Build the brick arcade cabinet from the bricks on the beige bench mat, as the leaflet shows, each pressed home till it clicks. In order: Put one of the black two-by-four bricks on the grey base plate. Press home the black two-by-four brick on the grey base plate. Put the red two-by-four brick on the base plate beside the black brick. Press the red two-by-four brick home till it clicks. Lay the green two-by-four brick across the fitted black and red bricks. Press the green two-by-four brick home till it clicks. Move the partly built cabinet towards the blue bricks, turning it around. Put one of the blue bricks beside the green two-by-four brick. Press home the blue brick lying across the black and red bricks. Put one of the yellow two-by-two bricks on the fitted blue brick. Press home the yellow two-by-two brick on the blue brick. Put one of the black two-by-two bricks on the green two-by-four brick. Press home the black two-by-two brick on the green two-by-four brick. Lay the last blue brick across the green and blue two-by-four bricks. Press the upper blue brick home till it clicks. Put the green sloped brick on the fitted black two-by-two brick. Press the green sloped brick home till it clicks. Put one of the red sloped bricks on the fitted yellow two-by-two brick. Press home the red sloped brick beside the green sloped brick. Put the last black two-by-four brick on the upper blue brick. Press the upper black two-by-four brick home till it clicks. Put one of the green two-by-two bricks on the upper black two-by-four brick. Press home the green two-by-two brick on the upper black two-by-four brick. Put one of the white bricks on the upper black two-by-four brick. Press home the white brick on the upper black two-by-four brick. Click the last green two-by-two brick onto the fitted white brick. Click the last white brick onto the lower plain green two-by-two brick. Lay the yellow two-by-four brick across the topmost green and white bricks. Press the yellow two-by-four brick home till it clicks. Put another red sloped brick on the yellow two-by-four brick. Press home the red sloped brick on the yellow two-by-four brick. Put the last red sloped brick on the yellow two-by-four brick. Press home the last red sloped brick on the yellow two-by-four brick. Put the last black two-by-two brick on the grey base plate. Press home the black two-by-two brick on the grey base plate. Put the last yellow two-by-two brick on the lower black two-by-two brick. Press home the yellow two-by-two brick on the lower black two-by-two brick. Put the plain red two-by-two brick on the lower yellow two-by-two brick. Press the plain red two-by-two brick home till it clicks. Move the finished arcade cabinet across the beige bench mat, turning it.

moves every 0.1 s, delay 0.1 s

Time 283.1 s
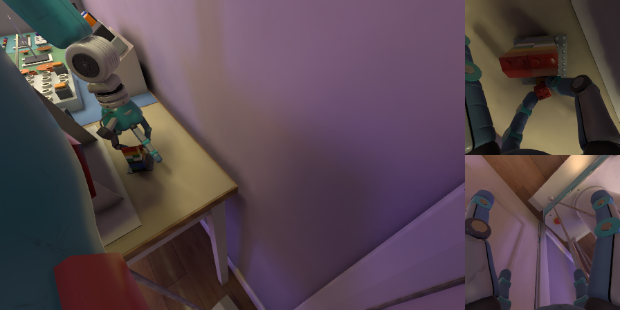C545 R545628197499600499431500572126t500427623i572500623m500572623r428500623e579532149 L438586344506600495436500423016t500514623i595500610m500484623r407500611e404467341 E547545

hold
hold
L500498499501501501500
L500498499502503502500
L500498499503506503500
